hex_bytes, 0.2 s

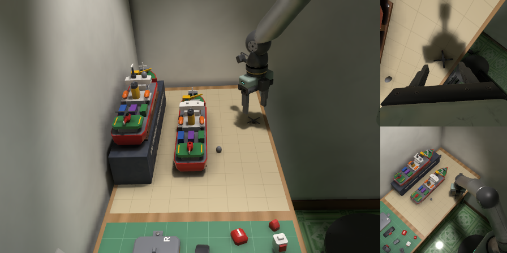R 186 582 986, 0 100 0, 83 0 55, 71. Camera 649, -3 55 83, 100 6 0

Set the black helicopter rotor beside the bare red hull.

8037FF80F8008008005BE
